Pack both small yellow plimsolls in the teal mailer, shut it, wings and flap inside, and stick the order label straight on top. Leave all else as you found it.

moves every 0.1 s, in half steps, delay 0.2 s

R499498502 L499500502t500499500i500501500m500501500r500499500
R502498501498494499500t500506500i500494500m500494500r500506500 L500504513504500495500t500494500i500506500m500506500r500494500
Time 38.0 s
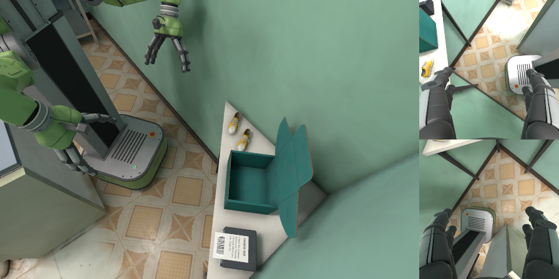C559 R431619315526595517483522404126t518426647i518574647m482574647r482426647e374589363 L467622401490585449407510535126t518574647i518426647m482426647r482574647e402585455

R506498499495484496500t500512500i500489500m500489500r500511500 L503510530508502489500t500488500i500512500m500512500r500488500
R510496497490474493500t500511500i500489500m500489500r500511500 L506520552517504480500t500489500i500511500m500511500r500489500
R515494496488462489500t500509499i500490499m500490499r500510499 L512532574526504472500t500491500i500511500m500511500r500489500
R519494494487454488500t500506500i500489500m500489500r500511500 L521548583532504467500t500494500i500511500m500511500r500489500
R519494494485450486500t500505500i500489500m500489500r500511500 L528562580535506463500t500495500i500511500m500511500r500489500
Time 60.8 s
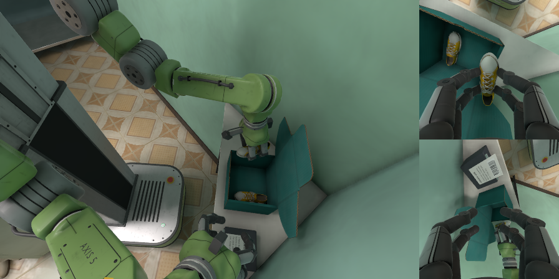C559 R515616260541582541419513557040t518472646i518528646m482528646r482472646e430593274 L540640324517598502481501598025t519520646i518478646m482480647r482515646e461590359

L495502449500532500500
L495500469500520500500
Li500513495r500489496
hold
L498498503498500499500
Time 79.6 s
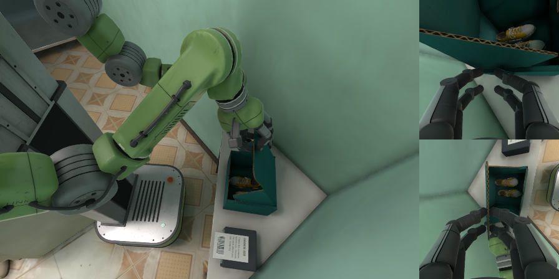C559 R532606312547588494413548511002t518490647i518507647m482506647r482486647e447590280 L551648331547569445422561509018t518517646i518482647m482482647r482518647e444599370

R479516502497500470500i500495497m500495497r500508497
R472522501494500458500
R469530502494500448500 Lt500518504
R474536501493500442500
R480540500493500442500
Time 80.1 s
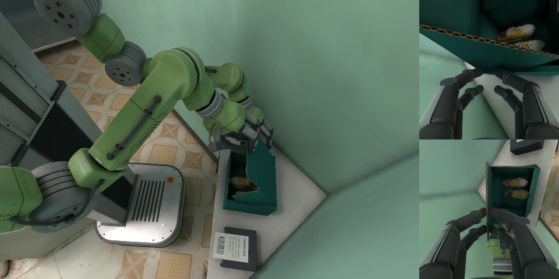C559 R528610313568573491428568509000t518491647i518505646m482505646r482490645e436595274 L551648331547569445422561509019t518517646i518482647m482482647r482518647e444599370

R484544501494500441500
R490546500495500444500
R498548499493500450500
R506548499495498464500
R513554500499498482500i500498499m500497499
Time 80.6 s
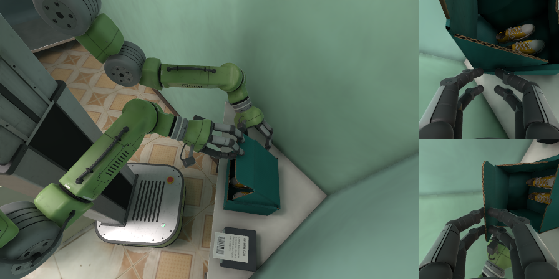C559 R524618313595528487472596504000t518490647i518504645m482504645r482489646e423599257 L550648331548569446422561510019t518517646i518482647m482482647r482518647e444599370

R517544500500500493500 Lt500517504
hold
Lt500517504
Lt500516504
hold
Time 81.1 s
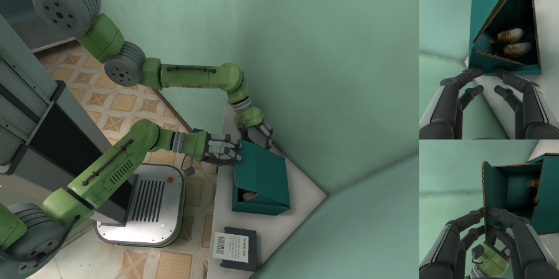C559 R525626313598514487486599502000t519489647i518504645m482504645r482489645e424601257 L550648331548569446422562510019t518517646i518482647m482482647r482518647e444599370

R510496500500498503500t500509496r500508497
R510482497500496503500t500510496i500497499
R512472494500496503500 L494506498t501516504
R515466494500496503500m500495499 L496490499500500500500
R519466494500498503500 L484484501500498500500
R522466497502500504500 L466492499502496501500t500510502
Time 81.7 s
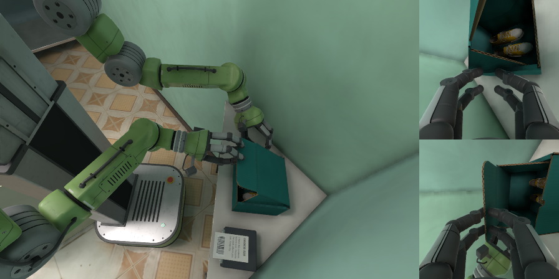C559 R526622313598516490484599501000t519491647i518505645m482505645r482490645e422600256 L550648332547569446422561510020t518518646i518482647m482482647r482518647e444599370

R524468498501500506500 L463504500502496501500t500504501
R525470496501500506500 L474516501t500501501
R527472497501500506500 L486524499t500499500
R528474496501500506500 L491530498502500501500t500501500
R521480498502502504500 L496528499t500504501
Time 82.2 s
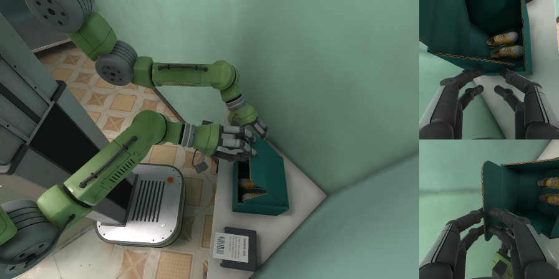C559 R532614312597521491479598501000t519490647i518505645m482505646r482489646e422600258 L545646332549569447421561508026t519524648i518482647m482482647r482518647e438598370

R511490498 Lt499507503
Lt499510504
Lt499512504
hold
Rt500510495r500509496 Lt498514505
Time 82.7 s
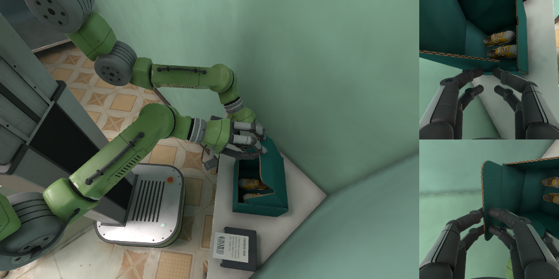C559 R536610311596525491475597502000t519490647i518506645m482506646r482489646e423600261 L544649332549569447421561507015t519513645i518482647m482482647r482518647e437599370

Lt498515505
hold
Lt498516505
R500498503
Lt498517505
R502498501 Lt499518505
hold
Lt499518505
R500500500500500497500 Lt499519505
R497506500498500489500 L497518500
R491512498498500479500 L496520499t499519504
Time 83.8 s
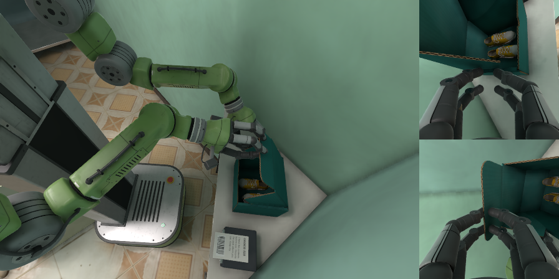C559 R536610311596525491475597502000t519490647i518506645m482506646r482489646e423600261 L544648332549569447421561507016t518514645i518482647m482482647r482518647e438599370

R487520498498502469500 L496520499t499520504
R484528498497502463500
R484534498496502465500
R486536499497500470500 Lt499520505
R488536499498500479500 Lt499521505
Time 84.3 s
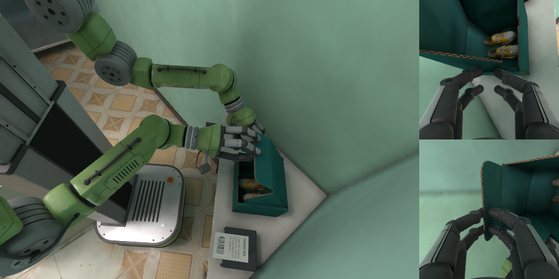C559 R534613311599505490495600500000t519490647i518506645m482506646r482489646e422601259 L545649332549569446421561507017t519515645i518482647m482482647r482518647e438599370

R493534500500500487500
R498524499
Rr500510495 Lt499521506
R504506498500502500500 Lt499522506
hold
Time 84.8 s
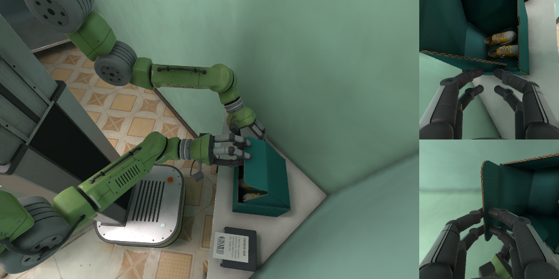C559 R530620312599488490512599499000t519490647i518505645m482505646r482489646e424602260 L545649332549569447421561507017t518515645i518482647m482482647r482518647e438599370

hold
R508514496499500494500
R512522494499500492500
R516526495500502500500
R520526497503502512500
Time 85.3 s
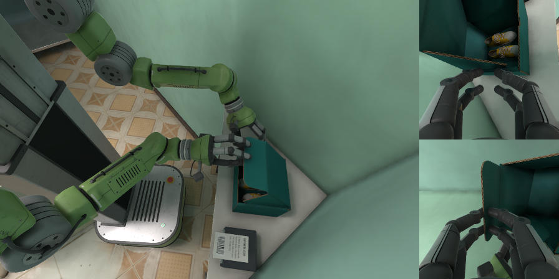C559 R530621312598486490514599498000t519490647i518505645m482505646r482489646e425603261 L545648332549569446421561507017t518516645i518482647m482482647r482518647e438599370

R520524497502500524500 Lt498522505
R518518496503500530500
R512512497504502528500i500495498r500507497
R510510497503502520500 Lt499523505
R507508498502500511500
